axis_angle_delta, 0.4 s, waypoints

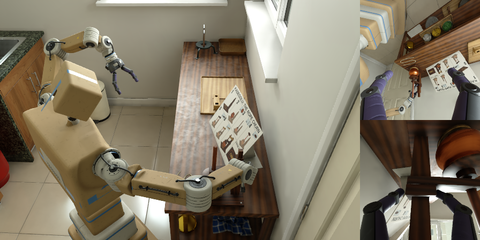R 528 -441 194, 50 49 -71, -70 72 1, 62, tips 0 -41 146, 0 38 146. L 404 217 386, 13 -51 -85, 97 24 0, 115, tips 0 66 146, 0 -65 146. Base. Camera -250 -949 1273, 49 57 -65, 74 -67 -3

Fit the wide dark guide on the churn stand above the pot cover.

right position: -0.1 0.1 -0.1; rotation: -0.76 0.50 0.41 0.2; gripper: 7.4; thumb: 0.0 -0.2 0.0; index: 0.0 1.1 0.0
left position: 0.0 0.0 0.0; gripper: 11.5; thumb: 0.0 0.0 0.0; index: 0.0 0.0 0.0
base: 0.0 0.0 0.0
